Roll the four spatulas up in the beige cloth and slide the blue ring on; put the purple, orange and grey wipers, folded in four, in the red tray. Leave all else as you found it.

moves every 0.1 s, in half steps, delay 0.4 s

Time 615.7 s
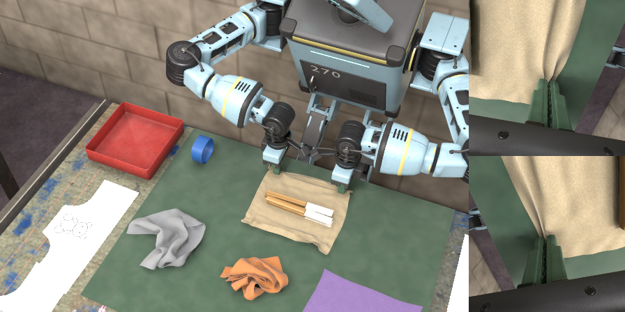C549 R524829519500600501460501408003e460760559 L568828500499600500540500592002e642772478

hold
hold
hold
hold
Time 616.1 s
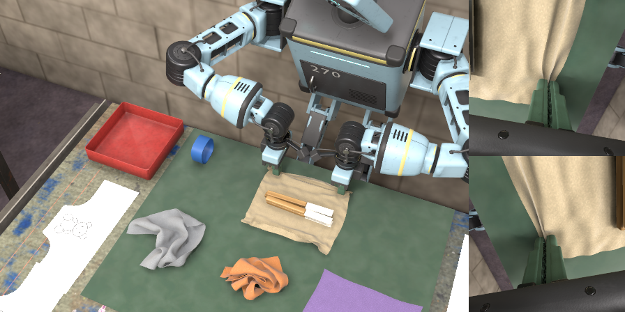C549 R524829518500600501460501408003e460760559 L567828499499600500540500592002e642772478

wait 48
R497492494 L498494496501500499500
R496480493501500499500 L498482493
R496472493 L497476492501500499500
R496472493503500500500 L497476492501500499500
R495472487504500498500 L494474489504500498500
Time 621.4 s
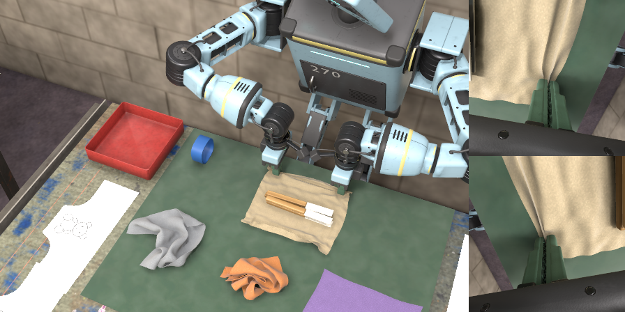C549 R523829518500600501460501408002e460760559 L567828499500600500540500592002e642772478

R494472483506500497500 L492472485506500497500
R491474483507500498500 L491474483506500497500
R491474483507500498500 L489474482506500497500
R489476479506500497500 L489474479508500497500
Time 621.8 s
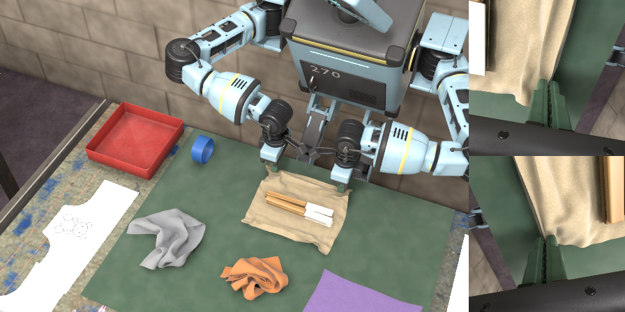C549 R523823516501600503460503408002e460758560 L566823497501600502540498592002e642770478

R489478476507500496500 L489478476508500497500
R488480475508500497500e512486490 L488482475507500496500
R486482474508500497500e512486490 L486482474507500496500
R486486471508500497500e514500485 L486486471508500497500
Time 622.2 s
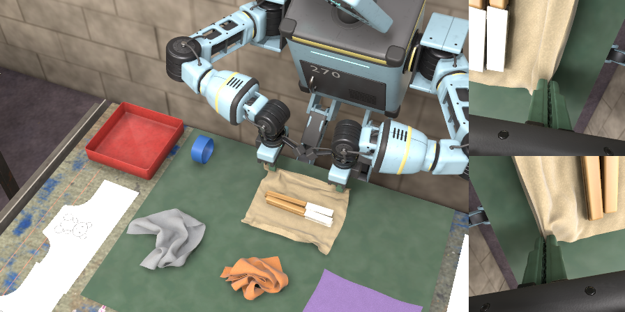C549 R521817512503600508460508409002e461756559 L564817493503600507540493591002e640767477

R486492471508500497500e512506484 L486492471508500497500e482496499
R485492469507500496500e515502487 L485492469508500497500e479490499
R485492469507500496500 L485492469507500496500
R483500471508500497500 L485500469507500496500
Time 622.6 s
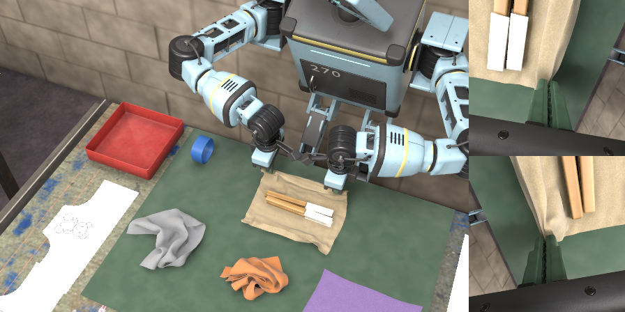C549 R518813506506599514460515409002e463753557 L562813487506599513540486591002e636765477

R486504471507500498500 L485502469507500498500
R488504472508500497500 L486504471508500497500
R488506472508500497500 L486506474508500497500
R486512476506500497500 L488512478506500497500
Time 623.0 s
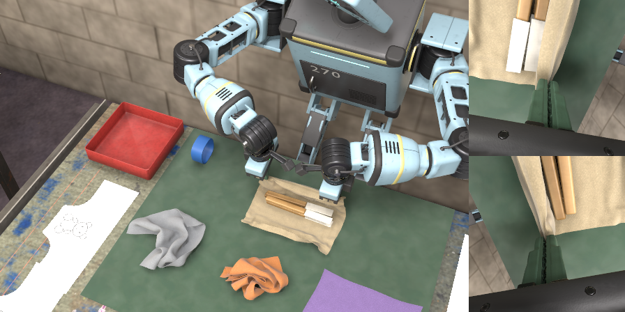C549 R514811500509598520461522411002e466754554 L558811481509598519539479589002e631764477

R489518482506500497500 L491518480506500497500
R492520482506500497500 L491520480506500497500
R492522482504500498500 L492520482506500497500
R494522486504500498500 L494520486504500498500
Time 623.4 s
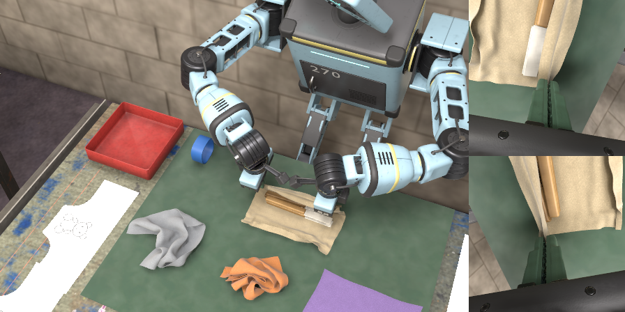C549 R512812493511596526461529412002e471757549 L555812474511596526539472588002e625765478

R494522492504500498500 L495522490504500498500
R496522493504500498500 L496520493504500498500
R496522493504500498500 L496518493
R497514494 L498512496501500499500
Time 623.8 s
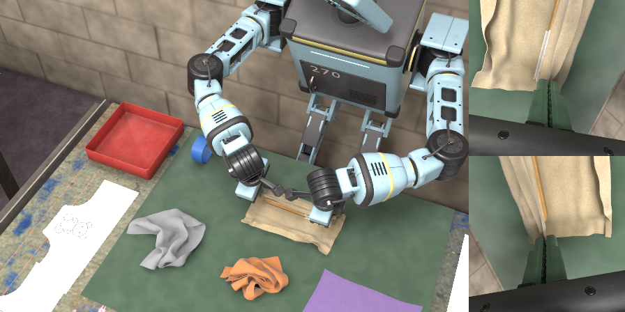C549 R510817489513594530462533413002e475760546 L553817470513594530538467586002e620767479

hold
R500500500 L500500500
hold
hold
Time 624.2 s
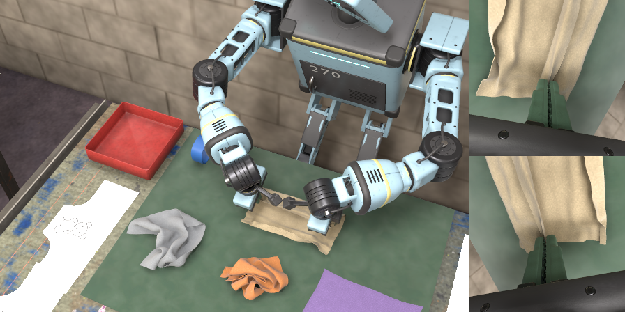C549 R509821488515593533463536415002e479764544 L553821469514593533538464586002e617769479

R497504494 L498504496
R495508490 L497508494
R495510487 L497510494
R495510487 L497510494
R497510492 L498510496
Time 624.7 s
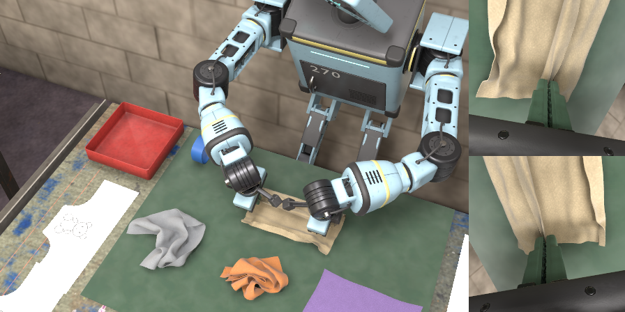C549 R509822488514593533463536415002e479764544 L553821469515593533537464585002e616770480

R497512497 L500510497
R499512499 L500508500
R500512497 L500508500
L499506499
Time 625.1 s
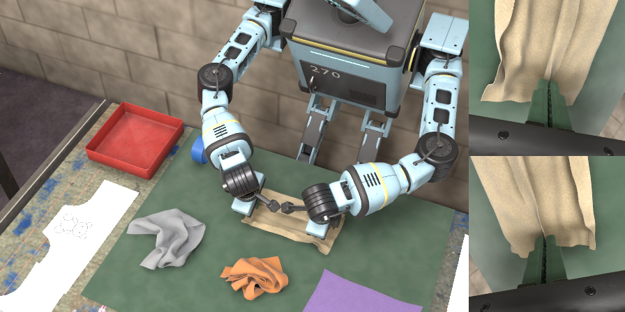C549 R508824485515593533463536415002e482765542 L552823467515593533537464585002e615771480

R500502500
L500500500
hold
hold
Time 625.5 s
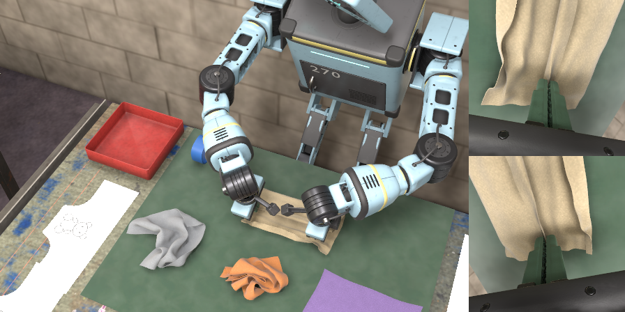C549 R507826485514593533463536415002e483767542 L552825467515593533537464585002e615772480

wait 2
R500502503494500503500e486488506 L500502500494500503500
R503504508489500506500 L499504499489500506500
R505504510486500506500 L500504497486500506500e524490495
R505504510485500508500 L500504497485500508500
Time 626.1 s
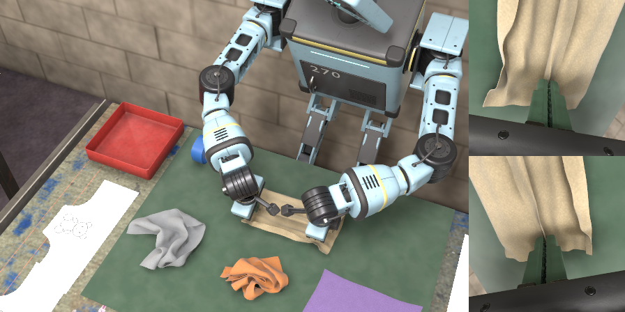C549 R507826485514593533463536415002e483767542 L552825467515593533537464585002e615772480

R505502510485500508500 L499504499485500508500
R505502510483500506500 L500506500483500506500
R505502510483500506500 L501504501483500506500
R505502510486500506500 L501504501486500506500
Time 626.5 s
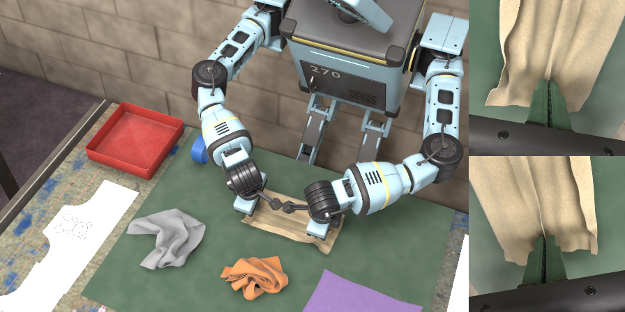C549 R508827486511596527462529412002e478765544 L552826467512596526539471588002e618771479

R503500506492500503500 L500502500492500506500
hold
L500500500500500500500
hold
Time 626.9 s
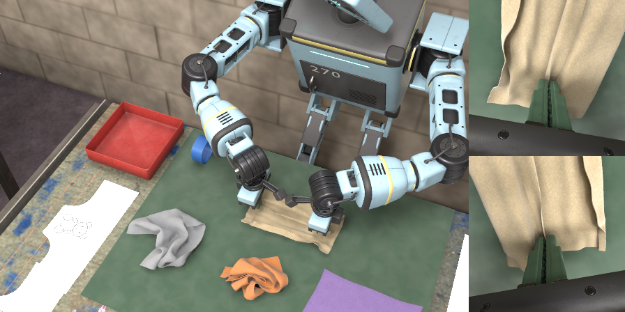C549 R509828488505599513460514409002e471763549 L552827467506599512540487591002e623770478

R500500500500500500507 L500500500500500500507
R500500497 L499500499
R498500496499500501510 L498500496497500500505
R498500496 L497500494
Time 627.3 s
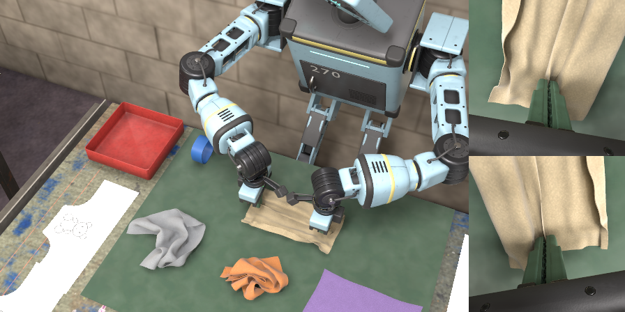C549 R509828489504599510460511409002e470762550 L552827467504599510540489591002e625770478

R498496496497500500500 L497496494
R498486496496500502500 L498486496499500501500
R497476497 L499476499496500502500
R499472499497500500500 L499472499496500502500
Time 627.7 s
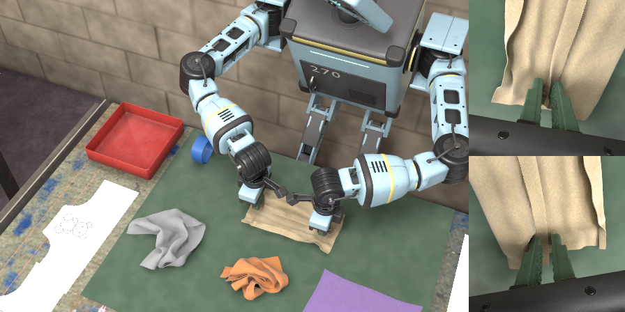C549 R509828488504599510460510409014e470762550 L551827466504600509540491591012e625770478

R500472497497500500503 L499472499497500500503
R498472496497500503500 L500472497499500501500
R497474494497500503507 L498474496497500503507
R492480473496500502500e511484494 L497482480496500502500
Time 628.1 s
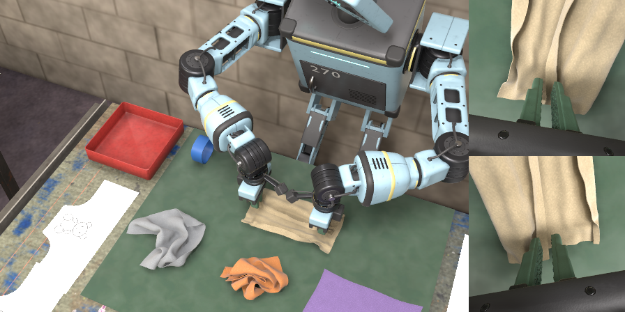C549 R509824487503600508460508409014e469760550 L551823465503600507540493591012e625769478

R484488452493500502507 L490490464493500502507
R483496443494500503500 L487496455494500503500
R483498445494500503500 L490496458494500503500
R490496466 L493496475
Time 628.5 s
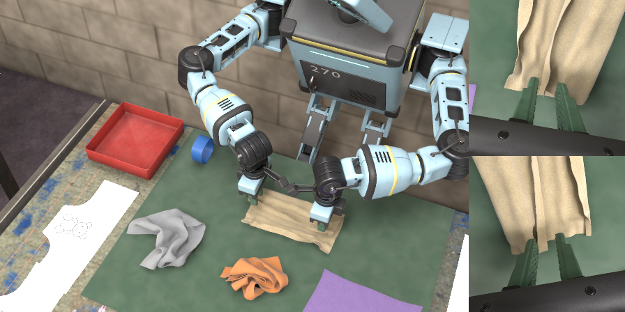C549 R508818486502600505460505408024e469757551 L551817464502600505540495591022e626766478

L498498493
hold
hold
R504514493500500500496 L498516496500500500496
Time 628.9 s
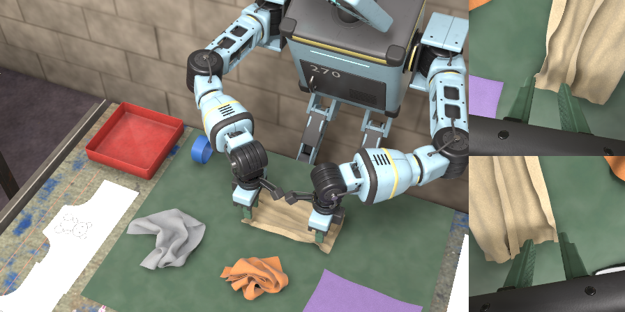C549 R505817475500600501460501408031e475757546 L549816456500600501540499592029e623764478

R508526488500500500492 L495530490500500500492e496508502
R511534488 L495536487
R508532488 L497530489
R507526493 L497526494
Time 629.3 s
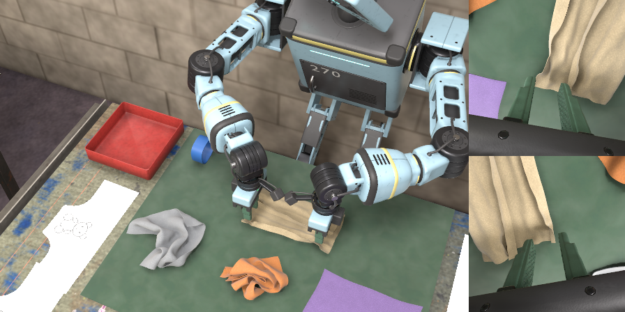C549 R504817474500600500460500408029e476757546 L548816455500600500540500592029e622764478

R501524499e505506494 L499522499
R500524500 L501520501
R500520500 L501518501
R500512500
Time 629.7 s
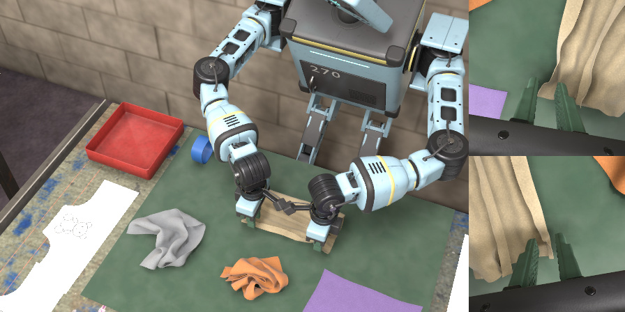C549 R507824471500600501460501408023e479761543 L547824453500600500540500592021e621767478

hold
L499500499
hold
hold
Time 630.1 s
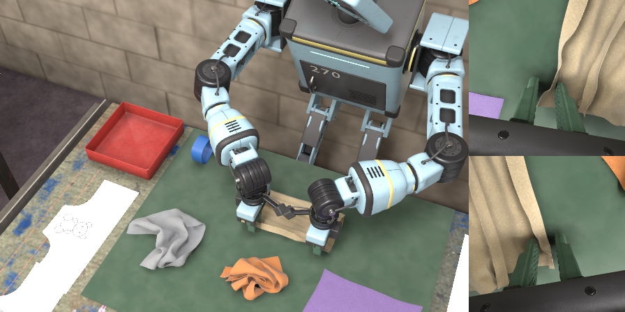C549 R507829471500600501460501408023e480763543 L548828453500600500540500592021e620770479

R500500500500500500495 L501500501500500500496
R500500500500500500491 L500500503500500500492
L500500503
R501500501500500500496 L500500503500500500495
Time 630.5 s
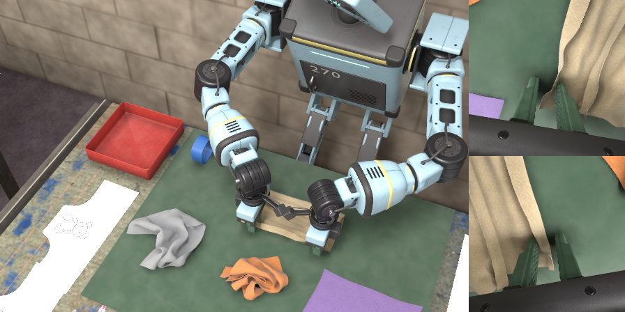C549 R507829471500600501460500408023e480763543 L547828453500600500540500592021e620770479

L503500503
R499500501500500500497 L503500503500500500497
hold
R500500500 L501502501
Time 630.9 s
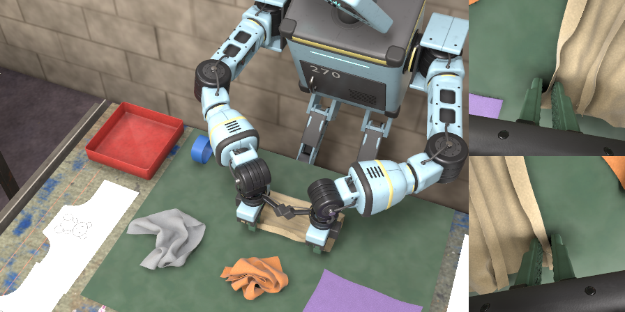C549 R507829471500600501460500408009e480763543 L547828453500600500540500592007e620770479

hold
R501502501 L501500501
hold
hold
hold
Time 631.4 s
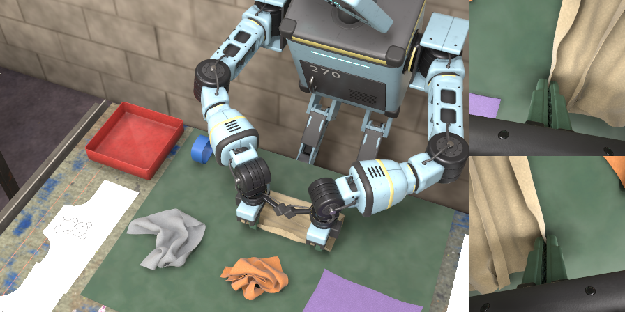C549 R507828471500600501460500408003e480763543 L548828454500600500540500592002e621770479

R500492500 L499494501
R501484501 L499486501
R500480503 L500482500
R500478503 L500480500
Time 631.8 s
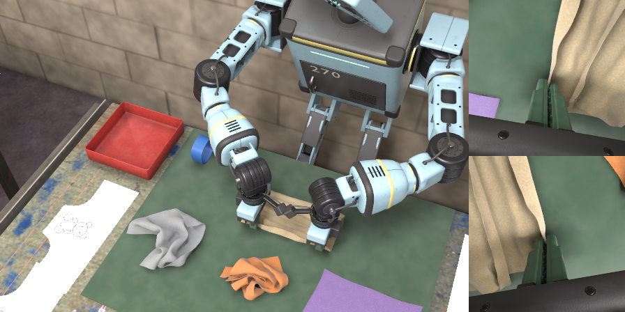C549 R507828472500600500460500408003e480763543 L548828454500600500540500592002e622770478

R503476506497500500500 L502478504497500500500
R505472510494500503500 L505476510496500502500
R505468513494500503500 L507474512494500503500e520480497
R509468514494500503500 L507472512494500503500
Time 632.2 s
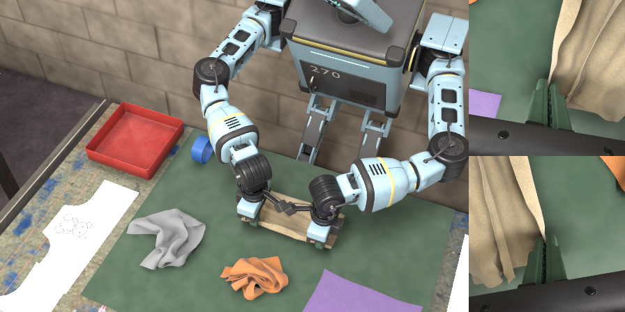C549 R507825472500600501460500408002e479762543 L548825454500600500540500592002e622769478

R511472518492500503500 L509474517492500503500
R512474525492500503500 L511480524490500505500
R514474529490500505500 L512478525490500505500
R514474529490500505500e478474521 L514478526490500505500
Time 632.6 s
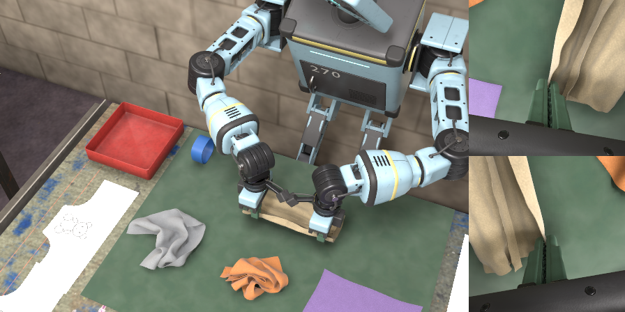C549 R508819474498600497460496408002e476758545 L549819456498600496540504592002e624766478

R514484529490500505500e481474520 L514484526489500503500
R515490531487500505500 L514490526489500503500
R517494532487500505500 L512494528489500506500
R515498533490500505500 L514498529489500506500
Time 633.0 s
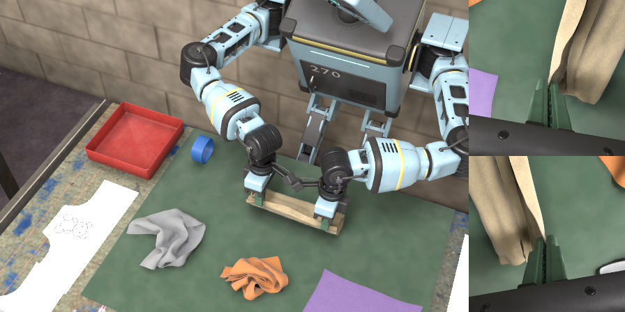C549 R511813480495599489461488409002e471753549 L551814461495599489540512591002e630763477

R515498531489500506500 L514500526487500505500
R514504529489500506500 L512506525487500505500
R514508529489500506500 L512508525489500506500
R512510528487500505500 L512510525489500506500
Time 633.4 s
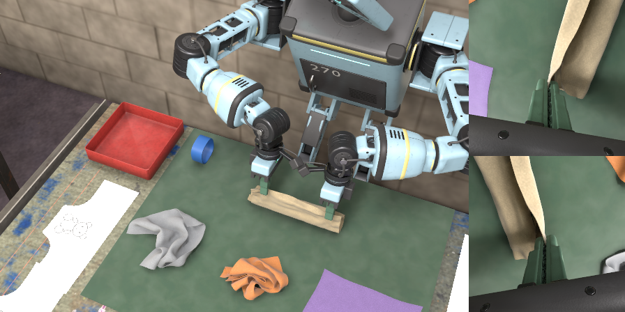C549 R514811487491598480461478410002e467749554 L554812467491598480539522589002e636761477

R512516525487500505500 L511514521487500505500
R511522521489500506500 L509516517487500505500
R509522520489500506500e503502497 L508516515487500505500
R508520518490500505500e501500499 L508516515490500505500e503506500
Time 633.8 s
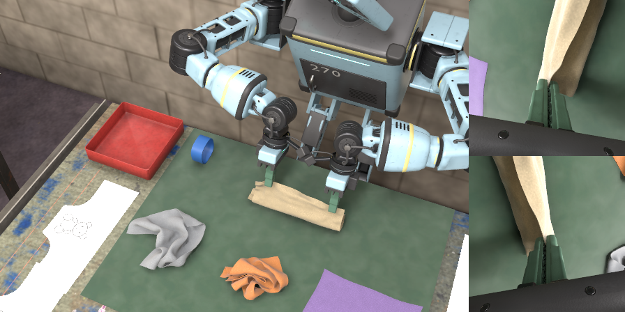C549 R517811493487595472462469413002e464748556 L557813472487595472538531587002e641762477

R506512511493500502500 L505510510493500502500
L500500503
hold
R500500500
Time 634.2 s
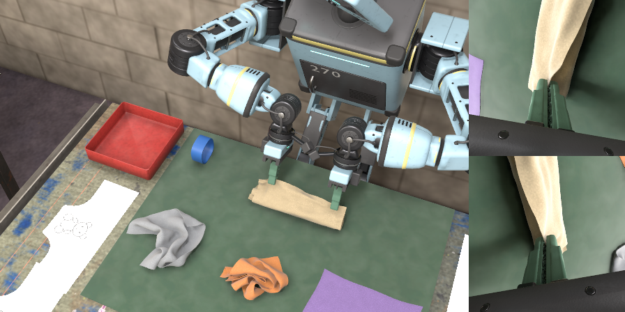C549 R520816498483591462464459416002e464749557 L559817477483591462536542583002e643764477

hold
R500502503499500501500 L501502501499500501500
R502506507494500503500 L504506507494500503500
R506510511492500503500 L506512511492500503500
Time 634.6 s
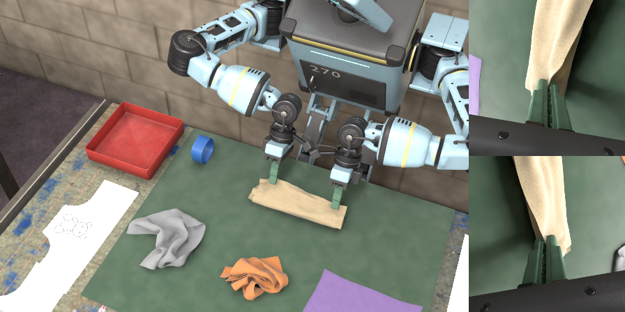C549 R520817499483590460464457417002e464749557 L559817478483590460536544582002e643764477

R507512512492500503500 L506512514492500503500
R506514511493500504500 L506510514493500504500
R505514510494500503500 L506510511494500503500
R505512510494500503500 L505512510494500503500
